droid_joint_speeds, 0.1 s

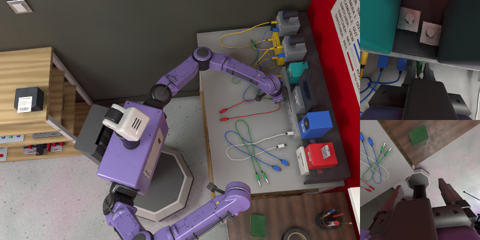R joints 139 26 66 81 91 121 -172, 490 -113 306, 0 0 -100, 0 -100 0, 94. L joints 67 69 114 84 -92 -80 62, 620 497 34, 45 18 -88, 38 -93 1, 22. Torso joints 686. Base. Camera 422 -269 1528, -17 32 -93, 95 30 -7

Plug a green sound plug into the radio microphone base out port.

[0.00, -0.01, 0.00, 0.00, 0.00, 0.00, 0.00, 0.00, 0.01, 0.26, -0.01, 0.40, 0.09, -0.10, 0.19, 0.76, 0.000, 0.000, 0.000, 0.00]
